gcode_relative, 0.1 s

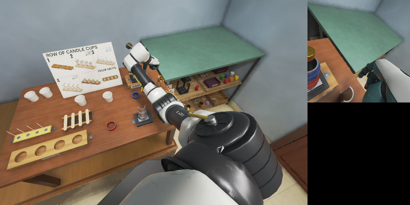R 556 -521 176, 14 1 -99, 7 -100 0, 44, tips 15 6 125, 15 87 126, 6 43 74, -10 40 66, -22 39 59. Base. Head -45 52. Camera 46 -58 721, 44 -43 -79, -70 -71 0

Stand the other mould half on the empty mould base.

G91 G1 X0.5 Y0.3 Z-0.2 A0.0 B0.0 C0.0 S44.4
